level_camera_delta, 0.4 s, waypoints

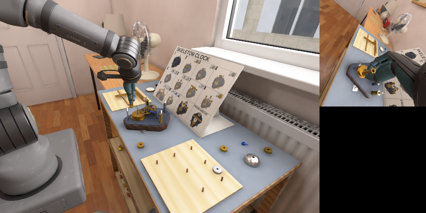R -102 284 546, 0 100 -1, -6 1 100, 10, tips 13 27 105, 20 50 105, 5 50 105. Base. Camera 428, 0 50 87, 100 -1 0

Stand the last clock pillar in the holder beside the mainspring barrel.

R475509530500495501490t500503499i500499500m500499499
